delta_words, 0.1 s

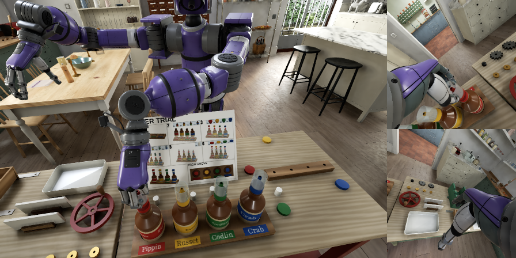R -519 233 537, 0 100 0, -36 0 -93, 96, tips 15 -12 123, 21 106 124, 4 106 125, -13 107 122. L -158 399 244, -1 100 2, -5 -3 100, 28, tips 16 -23 124, 25 -66 125, 5 -67 125, -10 -43 56. Base. Camera 643, -2 62 78, 100 4 0

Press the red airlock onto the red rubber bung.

R right 0t500500500 L down 10 tipaway 0 close 15t505459482i496523491m500520490r500500500
